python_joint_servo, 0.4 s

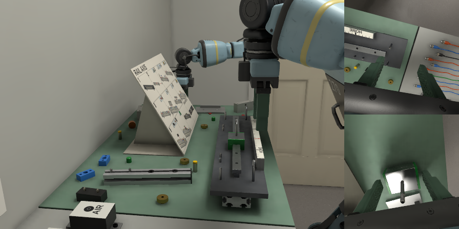R joints 109 41 -89 56 -93 85 18, 634 -401 892, 0 0 -100, -6 -100 0, 76. L joints 123 79 -75 124 -76 108 -132, 369 380 1067, 0 0 -100, -1 100 0, 65. Torso joints 420. Base. Camera 427 1033 1268, 17 -94 -28, -98 -17 -3
right.servo_j([1.910, 0.717, -1.546, 0.970, -1.615, 1.489, 0.312])
right.gripper.move(0.076)
left.servo_j([2.148, 1.378, -1.306, 2.156, -1.319, 1.882, -2.311])
left.gripper.move(0.065)
torso.move(0.420)
base.move(0.000, 0.000, 0.000)

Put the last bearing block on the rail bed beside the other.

right.servo_j([1.906, 0.715, -1.546, 0.967, -1.616, 1.484, 0.311])
right.gripper.move(0.036)
